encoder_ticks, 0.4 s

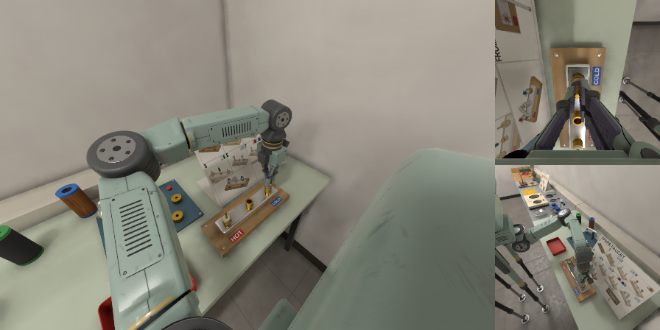R joints 4 110 85 101 70 91 -16, 492 -413 107, 0 0 -100, -100 0 0, 6. Torso joints 601. Base. Camera 219 -58 534, 57 -53 -63, -68 -74 0
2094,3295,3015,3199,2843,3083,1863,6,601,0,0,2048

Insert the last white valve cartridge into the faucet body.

2093,3275,3040,3216,2867,3058,1855,0,601,0,0,2048
